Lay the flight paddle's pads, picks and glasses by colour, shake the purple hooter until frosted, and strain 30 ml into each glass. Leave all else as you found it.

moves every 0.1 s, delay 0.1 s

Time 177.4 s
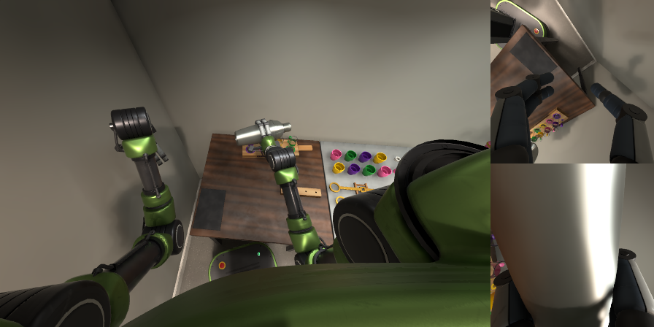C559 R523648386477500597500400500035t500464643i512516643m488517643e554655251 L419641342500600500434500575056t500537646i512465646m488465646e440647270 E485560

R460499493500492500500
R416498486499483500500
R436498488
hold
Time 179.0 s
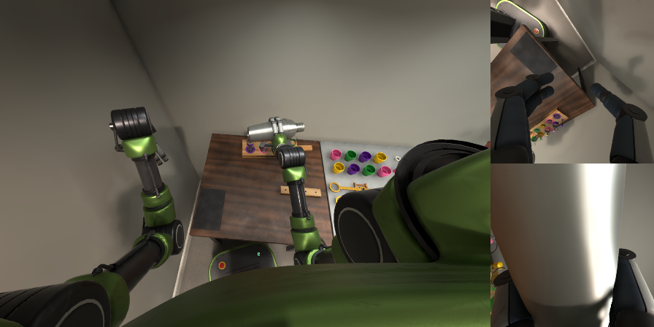C559 R536649389487500599500400500035t500464643i512516643m488517643e552655251 L419641342500600500434500575056t500537646i512465646m488465646e439647270 E485560

R356498461499468500500
R337498446500462500500
R430498474500483500500
R549499516500511500500
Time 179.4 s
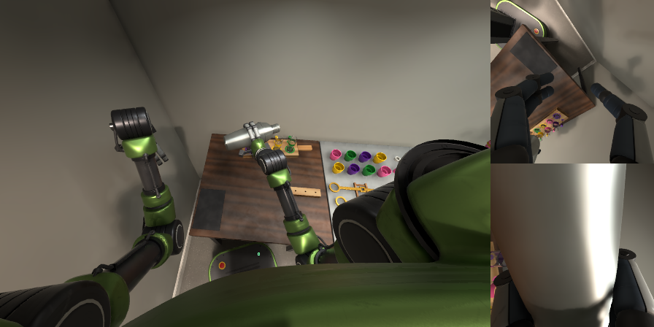C559 R498648378459500591500400500035t500464643i512516643m488517643e555655251 L419641342500600500434500575056t500537646i512465646m488465646e439647270 E485560

R645499540500533500500
R668499537499538500500
R573499513499516500500
R451498489499489500500
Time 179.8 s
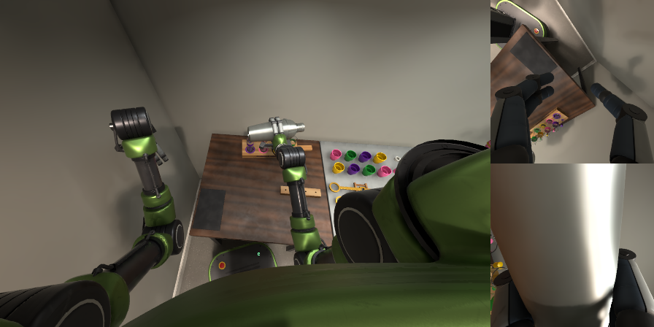C559 R536649389487500599500400500035t500464643i512516643m488517643e552655250 L419640342500600500434499575056t500537646i512465646m488465646e439647270 E485560

R355498461500468500500
R337498446500463499500
R430499474500484499500
R549499516499511500500
